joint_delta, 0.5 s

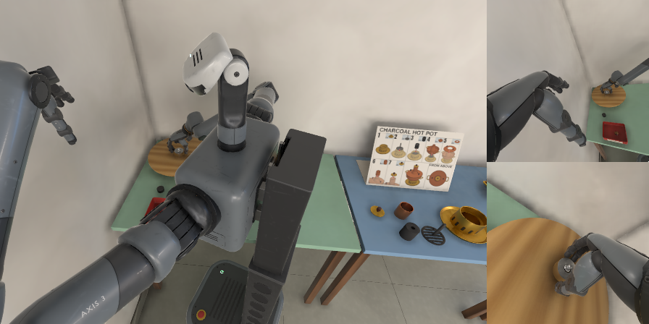R joints 12 83 -49 110 39 -26 45, 518 -377 831, 0 0 -100, 98 19 0, 57, tips 17 10 124, 27 83 125, 6 84 125, -13 40 66. L joints 37 96 26 129 131 -76 32, 362 149 1380, 0 -33 -94, -77 61 -21, 96, tips 17 13 122, 29 -106 123, 6 -107 125, -18 -107 121. Torso joints 695. Base. Camera -134 415 1678, 25 -69 -68, -92 -39 5

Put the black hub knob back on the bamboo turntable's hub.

R484490548614415361631501t500500500i500500500m500500500r500500501 L502502497499501501499500t500500500 B500500500
